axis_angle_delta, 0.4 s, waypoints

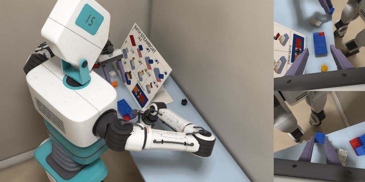R 269 -79 51, -30 37 -88, 74 67 3, 31. L 410 149 155, -15 -54 -83, -97 26 0, 69. Base. Camera -416 -739 1433, 50 45 -74, 69 -72 2

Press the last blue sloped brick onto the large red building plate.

right position: 2.2 2.5 0.4; rotation: 0.06 0.03 -1.00 25.5; gripper: 2.1
left position: 0.0 0.0 0.0
